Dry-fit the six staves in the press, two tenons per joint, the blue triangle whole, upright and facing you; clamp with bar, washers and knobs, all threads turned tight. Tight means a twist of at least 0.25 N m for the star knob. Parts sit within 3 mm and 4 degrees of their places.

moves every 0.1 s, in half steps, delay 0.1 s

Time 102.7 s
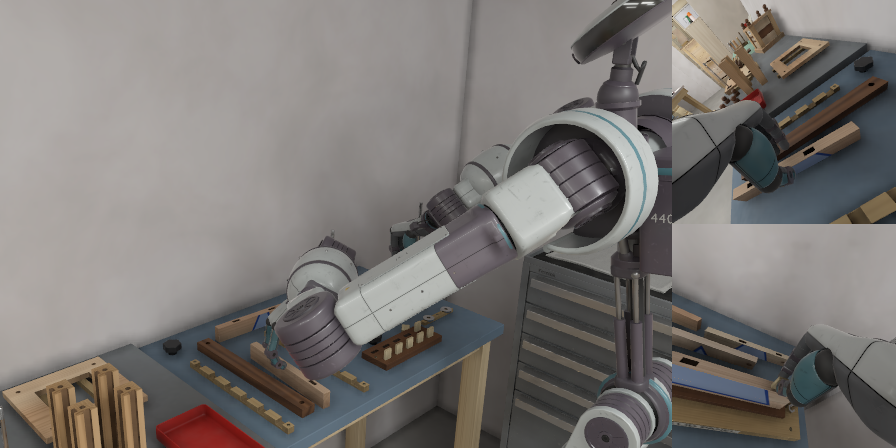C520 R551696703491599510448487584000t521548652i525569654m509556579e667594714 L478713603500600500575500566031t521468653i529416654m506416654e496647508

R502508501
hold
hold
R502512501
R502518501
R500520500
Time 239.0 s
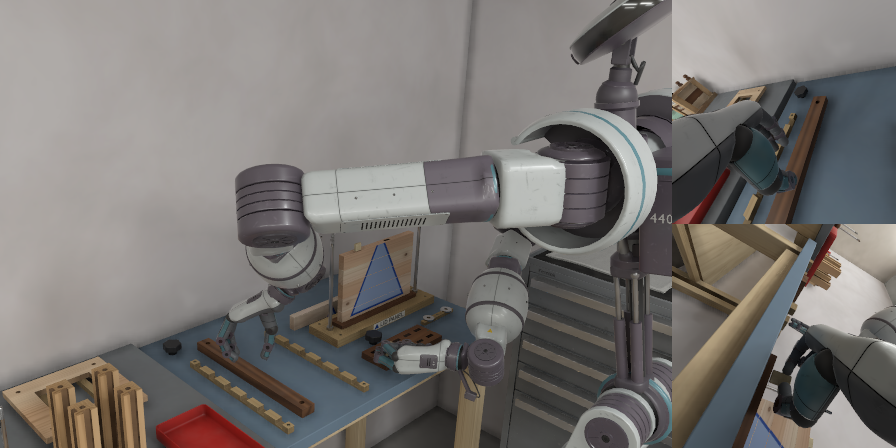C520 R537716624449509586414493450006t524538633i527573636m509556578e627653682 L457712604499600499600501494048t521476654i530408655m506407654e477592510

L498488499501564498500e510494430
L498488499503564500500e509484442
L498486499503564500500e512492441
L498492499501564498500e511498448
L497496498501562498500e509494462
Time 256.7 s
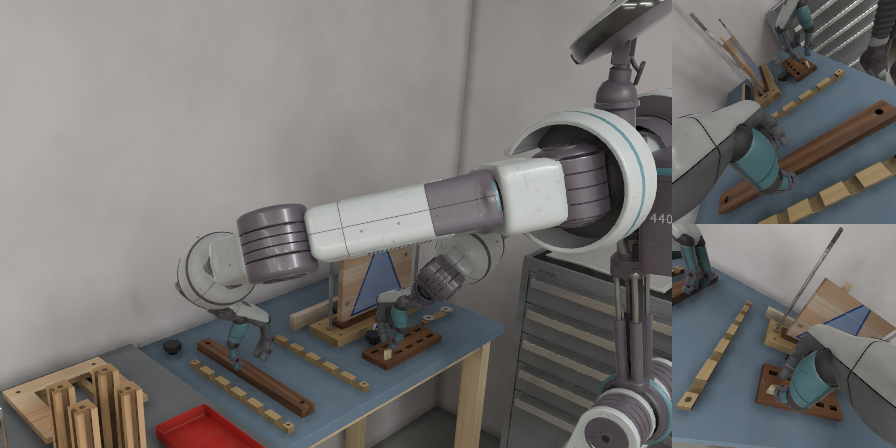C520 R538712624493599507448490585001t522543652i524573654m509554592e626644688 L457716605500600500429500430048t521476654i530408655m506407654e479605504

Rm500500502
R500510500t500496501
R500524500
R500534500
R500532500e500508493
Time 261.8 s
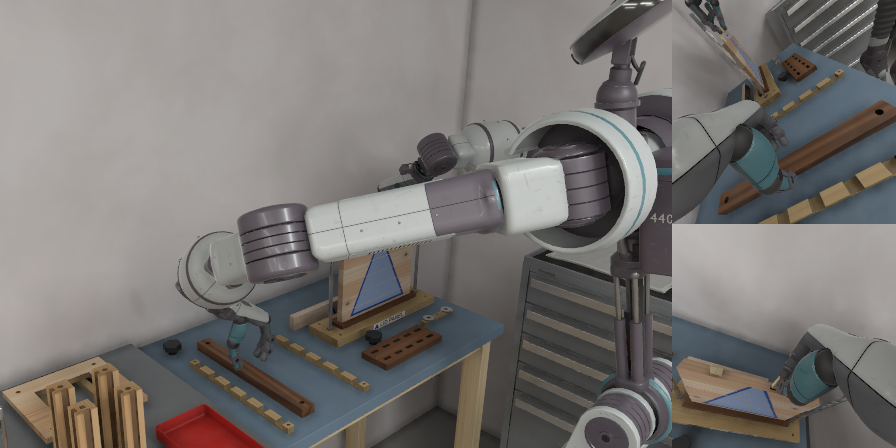C520 R540662693490599495445498583000t521550652i524570654m509556579e670604713 L457716605500600500429500430048t521476654i530408655m506407654e479605504

hold
hold
R502500501499500502500
R502502501
R500506500
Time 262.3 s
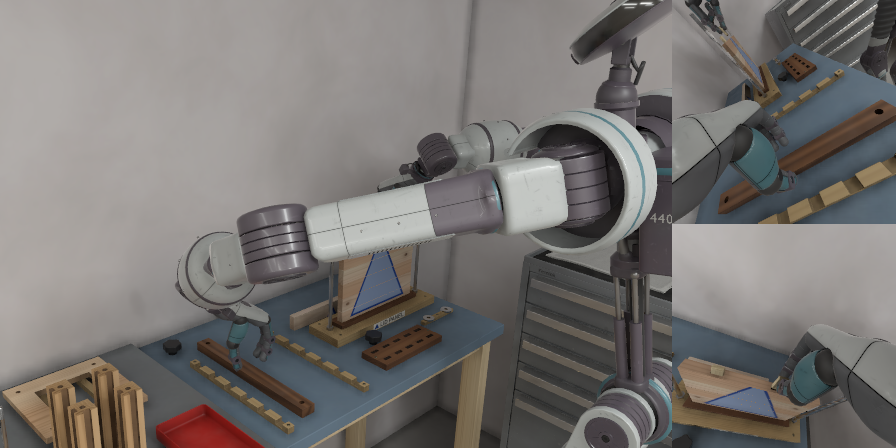C520 R540662693490599495445498583000t521550652i524570654m509556579e670604713 L457716605500600500429500430048t521476654i530408655m506407654e479605504

R499508502
R499510502
R500508500
R500508500
R500508500
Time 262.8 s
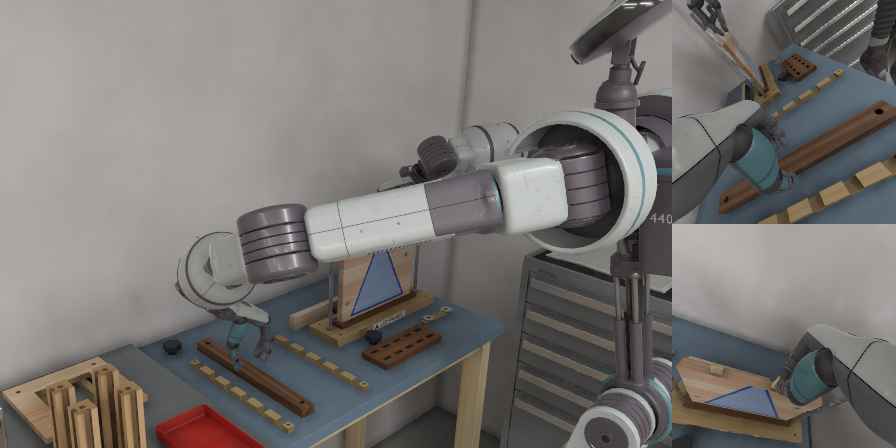C520 R540664693490599495445499584000t521550652i524570654m509556579e671605713 L457716604500600500429500430048t521476654i530408655m506407654e479605504

hold
Rt509536482
hold
hold
R500502500
R500498500
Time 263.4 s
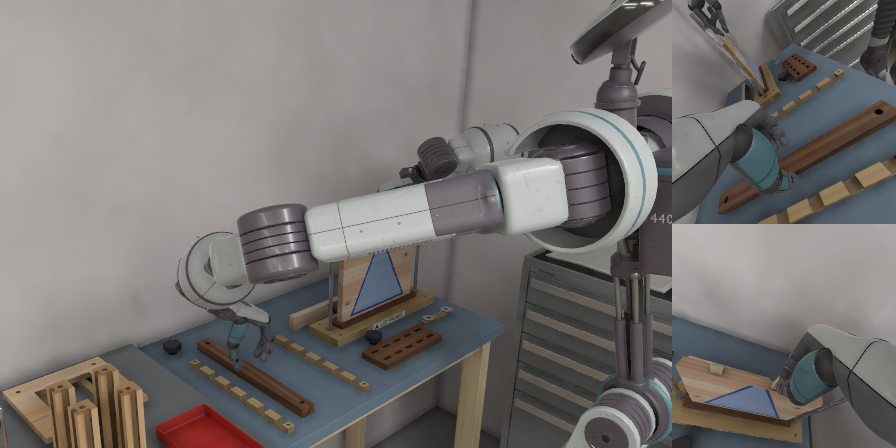C520 R540665693490599495445498583000t521550652i524570654m509556579e671606713 L457716604500600500429500430048t521476654i530408655m506407654e479605504

R500494500
R500490500
hold
hold
hold
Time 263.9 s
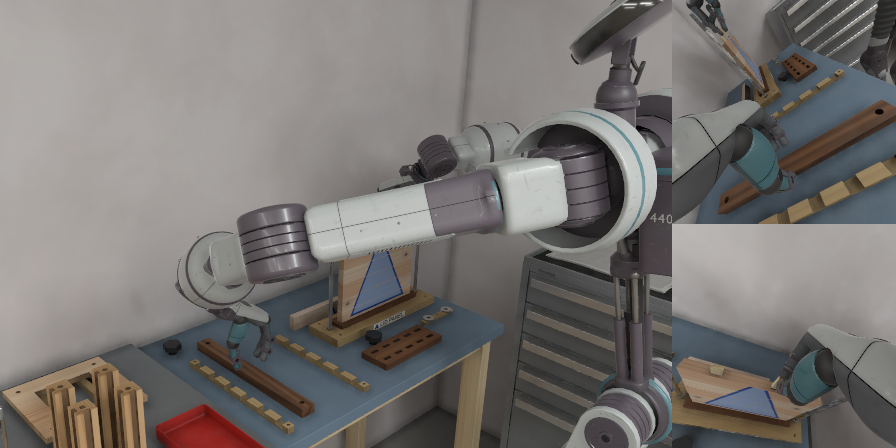C520 R540664693490599495445498583000t521549652i524570654m509556579e671605713 L457716605500600500429500430048t521476654i530408655m506407654e479605504

hold
R501496496512500501500
R503496492520502503500e487498500
R503496490525504504500e483500500
R502496491522504504500e481504498
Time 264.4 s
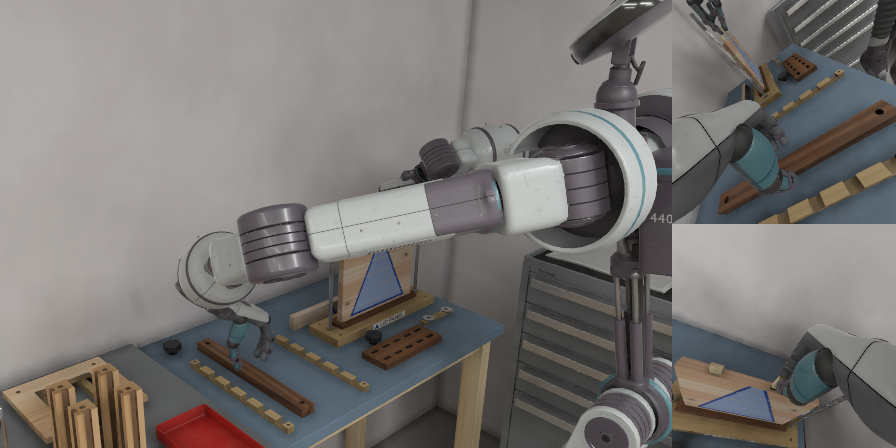C520 R541663692488599504446490584000t521549652i524570654m509556579e670605713 L457716605500600500429500430048t521476654i530408655m506407654e479605504

R500498493514502501500
R500504500
R500502503
R502500501500500500500
hold
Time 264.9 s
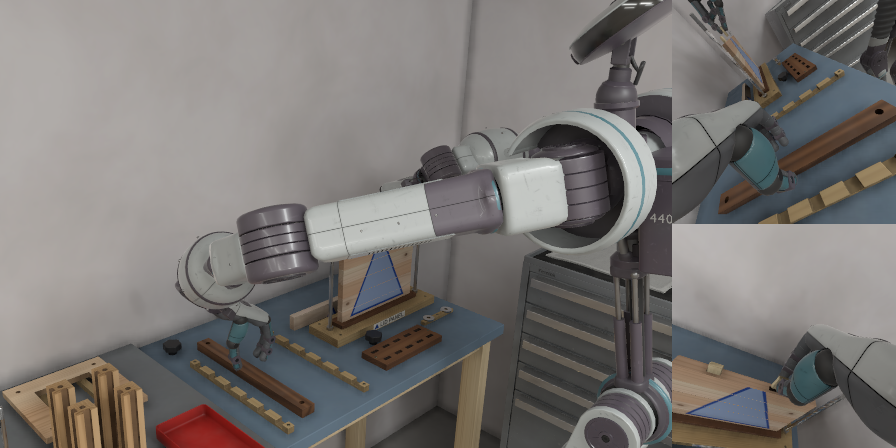C520 R541663692487598513447482583000t521549652i524570654m509556579e667606713 L457716605500600500429500430048t521476654i530408655m506407654e479605504

hold
R500506500
R499512502
R499512502499502502500
R499510502
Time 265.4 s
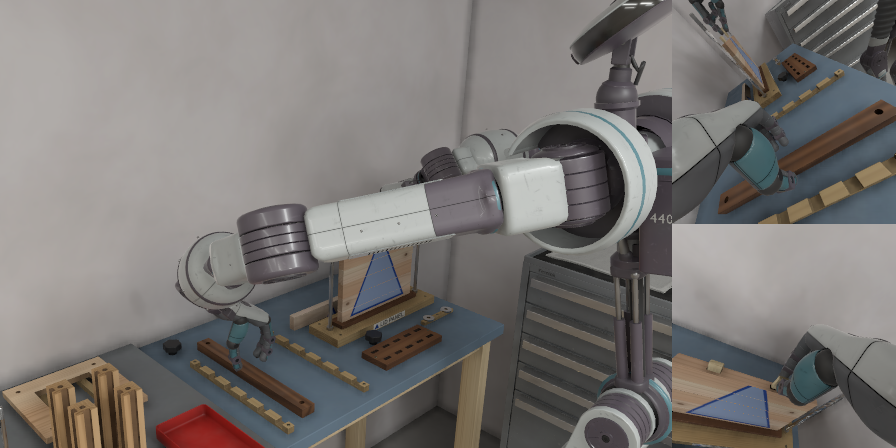C520 R541664692487598513447482583000t521549652i524570654m509556579e667606713 L457716604500600500429500430048t521476654i530408655m506407654e479605504

R500508500500500500500
R501510498
R500510500
R500512500
hold
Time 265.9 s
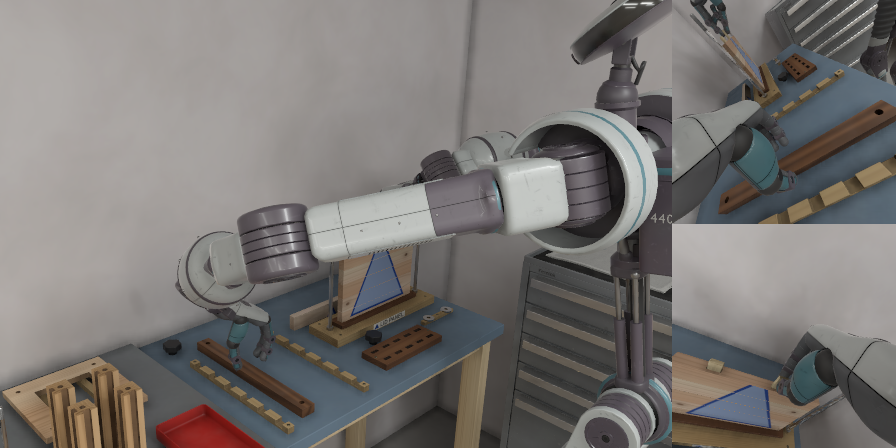C520 R541666692487598513448482583000t521550652i524570654m509556579e667607712 L457716604500600500429500430048t521476654i530408655m506407654e479605504

hold
hold
hold
R500512500
R500518500
R500522500
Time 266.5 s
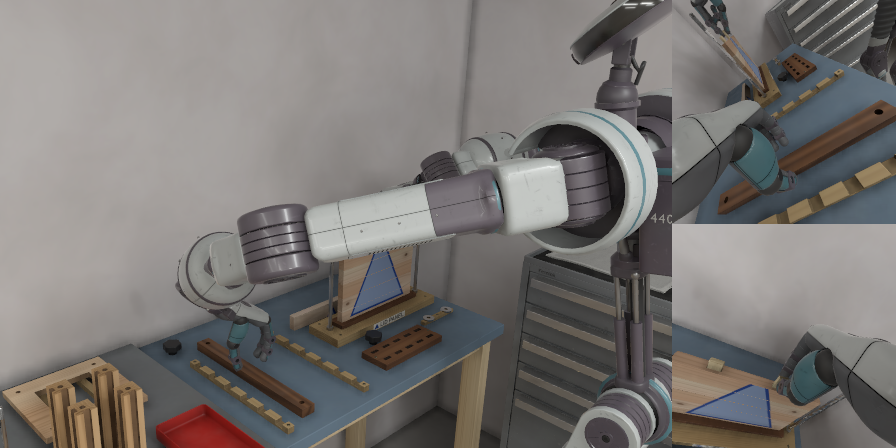C520 R541666692487598513448482583000t521550652i524570654m509556579e667608712 L457716604500600500429500430048t521476654i530408655m506407654e479605505

R502526501t510535483
R502524501
R502524501
R500524503
R500524503
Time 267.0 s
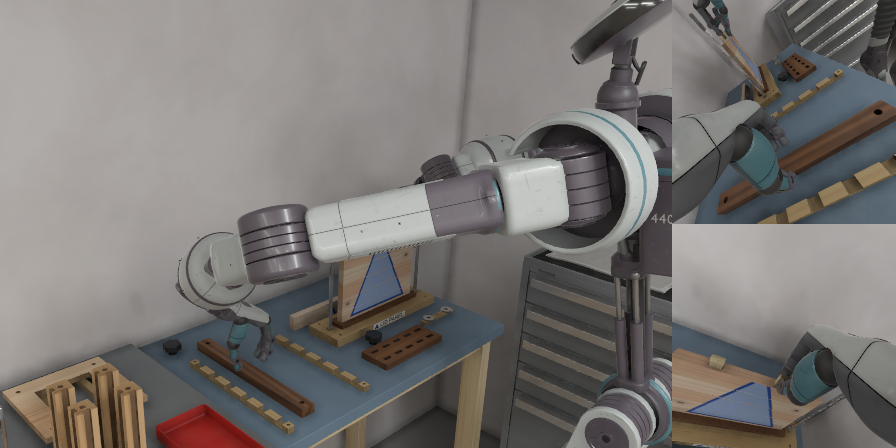C520 R541668692486598513448481583000t521550652i524571654m509556579e667609712 L457716604500600500429500430048t521476654i530408655m506407654e479605505

hold
R502516501t506536482
Re498498499
hold
hold
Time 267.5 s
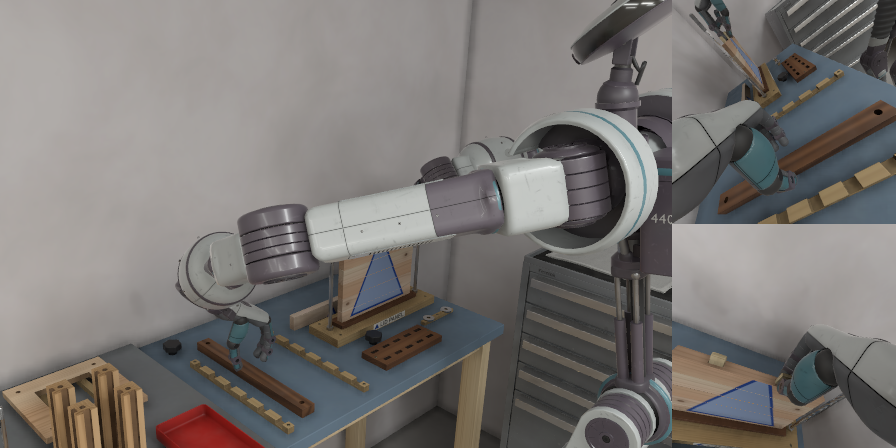C520 R541670692487598513448482583000t520550652i524571654m509556579e667609712 L457716604500600500429500430048t521476654i530408655m506407654e479605504

R502512501t505528488i506471487
R502508501t502510497i502490497
R500506503t500499500i500500499
R500502503i500501500
R500488503t500499500
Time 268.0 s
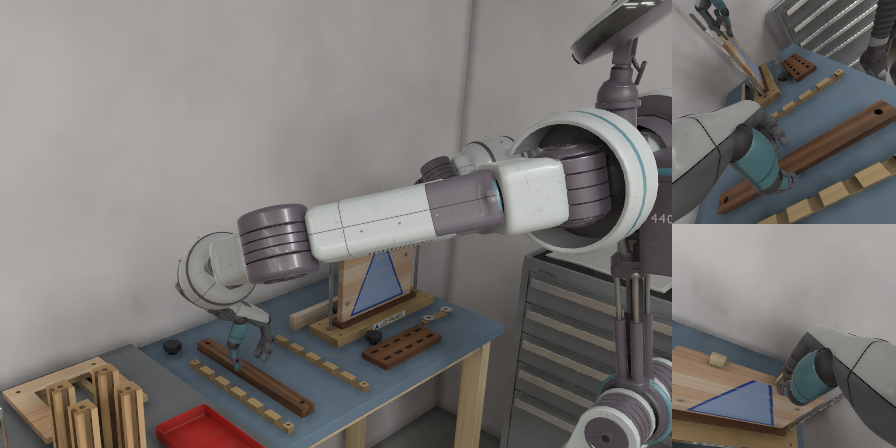C520 R541670692487598513448482583000t520550652i524573655m509556579e667609712 L457716604500600500429500430048t521476654i530408655m506407654e479605505

R502470501t500499500i500499500
R500460500t500497500i500501500
R500462500t500496499i499503499
R501478498m500500501
Rt501495501i500502500m500501504
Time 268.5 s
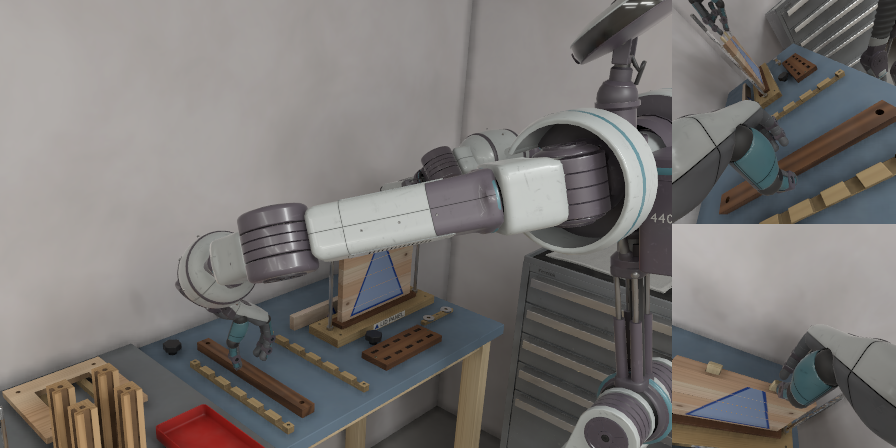C520 R541662692487598513448482583000t520546652i524575655m509556579e668606712 L457716605500600500429500430048t521476654i530408655m506407654e479605505

Ri500500501m500499508
R499502502t501497502m500499505
Rt501498501m500499508
hold
Rt503517497i505482494
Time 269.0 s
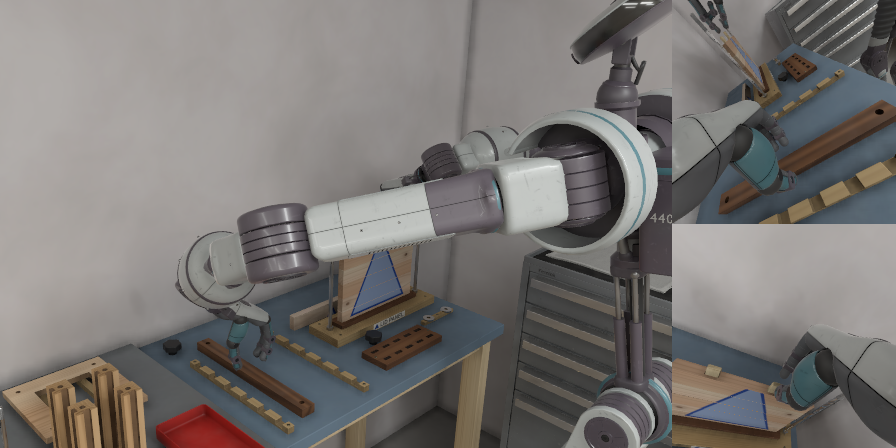C520 R541661692487598513448482583005t521540653i524576655m509555587e668606712 L457716605500600500429500430048t521476654i530408655m506407654e479605505

hold
Rt502514497i504485493
hold
Ri501492496
hold
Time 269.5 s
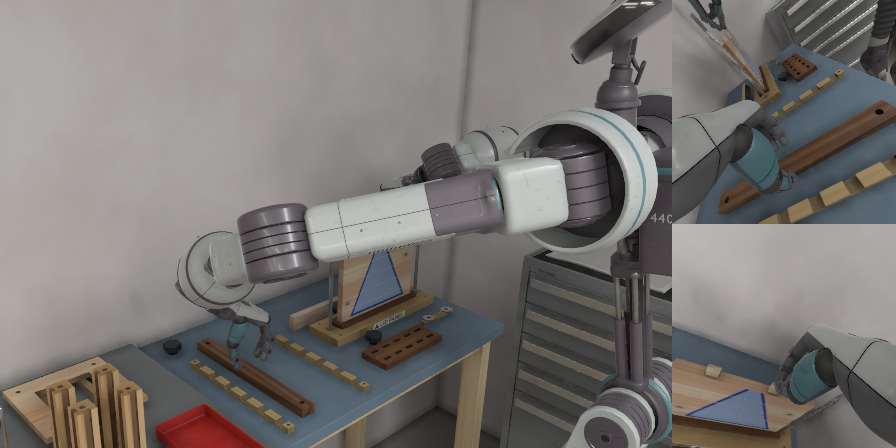C520 R541661692487598513448482583000t523551652i530565651m509555591e668606712 L457716605500600500429500430048t521476654i530408655m506407654e479605505

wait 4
R502506501e502496501
R505512504e504498501
R505518504e504504501
R503524502e503510500
R500524503e501510498
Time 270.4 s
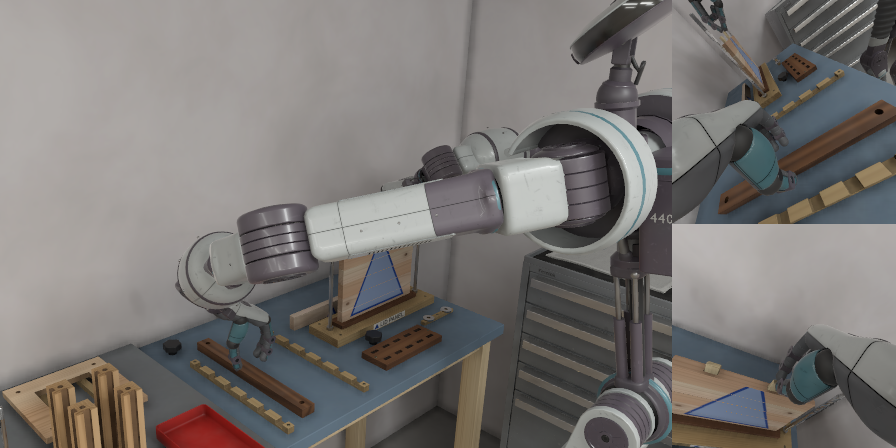C520 R541663693487598513448482583000t523551652i530565651m509555591e668606713 L457716605500600500429500430048t521476654i530408655m506407654e479605504

R500532503i499485493
R502540504i499479489
R502544504t501510496i499478487
Rt502517494i499478487
R500528503t505521493i501478487
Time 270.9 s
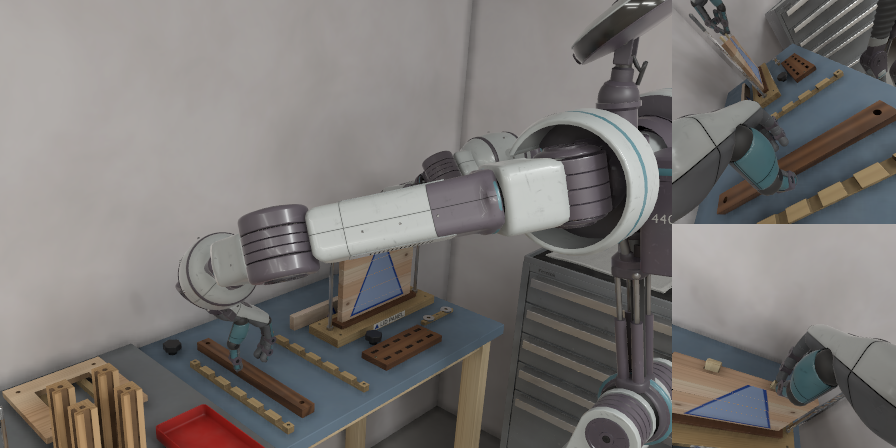C520 R541667693486598513448481583000t521548653i528563650m509555591e669608712 L457717604500600500429500430048t521476654i530408655m506407654e479605505

Rt505522493i500478487
hold
R500526503t503516495i500482490
R500524503t500505498i499494497
R499520502t499499500i499500500
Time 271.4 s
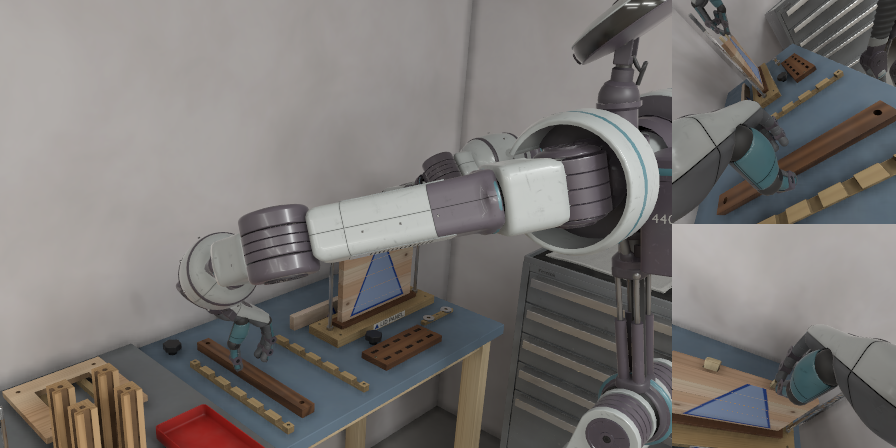C520 R542667693486598513448481583000t522549653i530563650m509555591e669608712 L458716604500600500429500430048t521476654i530408655m506407654e479605505

R500514503t499498500i499501500
R500508503t500499500
R502506501i499502501
R502502501t501499500i500503501
Rt501499499
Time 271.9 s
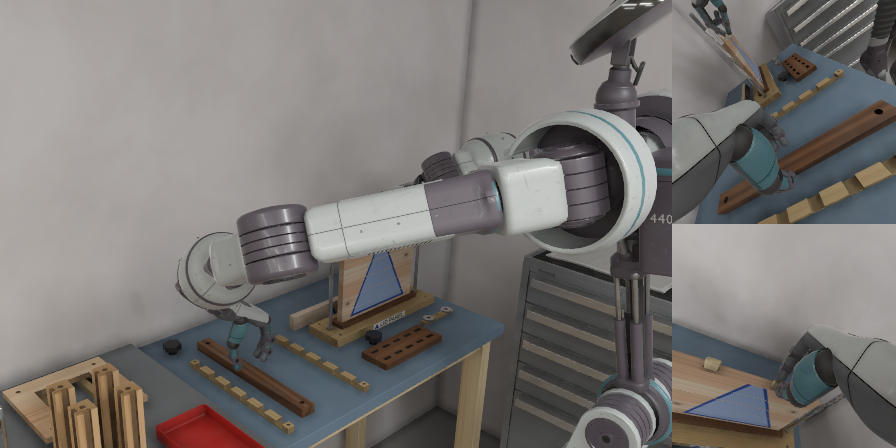C520 R541667693487598513448482583000t521545653i529565650m509555591e669608712 L457716604500600500429500430048t521476654i530408655m506407654e479605504

R500500500
R500494500
R500482500
R500460500t500498500i499503501e499476504
R500444500t500495501i497508503m500500501e499468504
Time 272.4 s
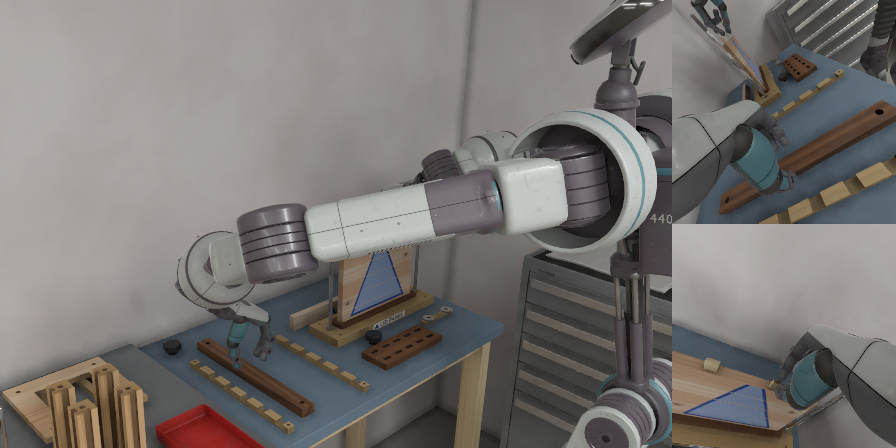C520 R541665693487598513448482583000t521544652i529567651m509555591e669607712 L457716605500600500429500430048t521476654i530408655m506407654e479605504

R500444500i497509504e499472504
R501462498i496507503m500500502e499482504
R501484498
R499494502t500499500
hold
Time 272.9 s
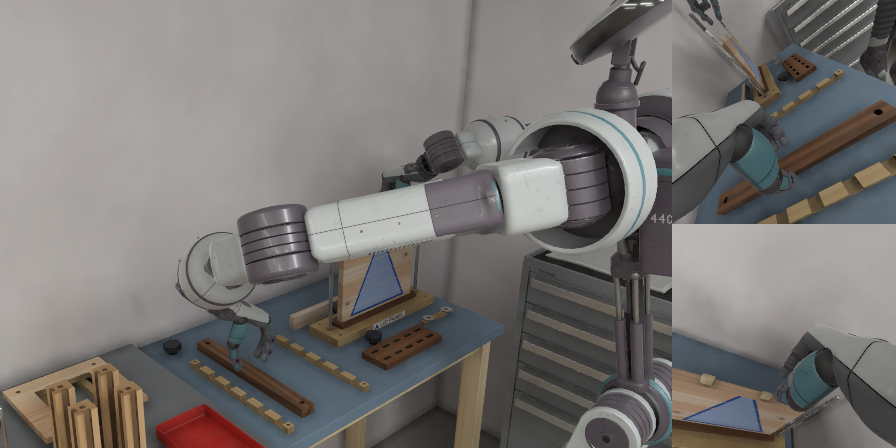C520 R542653693487598513448482583006t521539653i524577655m509555593e668601714 L457716604500600500429500430048t521476654i530408655m506407654e479605504

hold
hold
Ri500501500
hold
R500504500
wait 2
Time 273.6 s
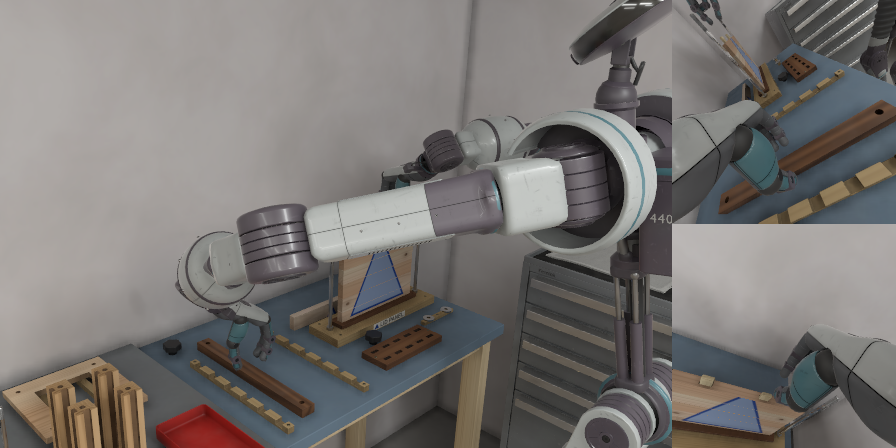C520 R541653693487598513448482583007t521539653i524578655m509555593e668601714 L457716605500600500429500430048t521476654i530408655m506407654e479605504

hold
Rt500498501i499503501m500499501
Rt500488503i500515503m499501514
Rt500470503i502533502m498516540
Rt500457499i504543498m497553556
Rt500460496i506536496m498569545
Rm499552519
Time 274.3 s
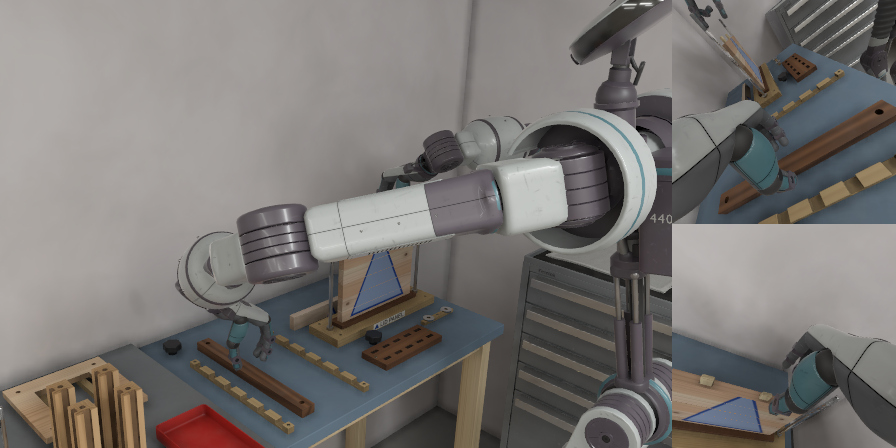C520 R541654693487598513448482583059t521511656i525610657m507571635e668601714 L457716605500600500429500430048t521476654i530408655m506407654e479605504

Rm500527501
Rm500512499
hold
Rt500503501i500498501m500498501
R492500501t500508501i500493501m500492500
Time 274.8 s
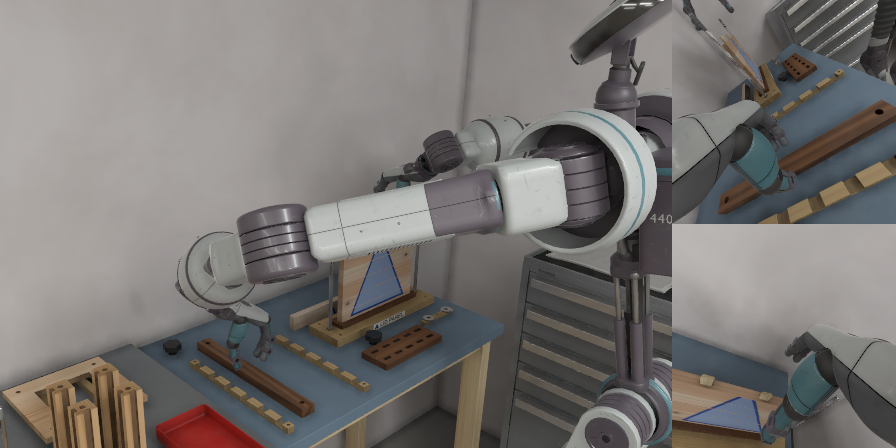C520 R542654693487598513448482583119t521486652i530630653m506629654e668601714 L457716605500600500429500430048t521476654i530408655m506407654e479605504

R478500506t500512501i500489501m500489500
R452500514t500512501i500488501m500489500
R428502523t500511500i500490500m500489500e441500496
R412508527t500511500i500490500m500489500e429500494
R411516526498498499500t500511500i500490500m500489500e429506492
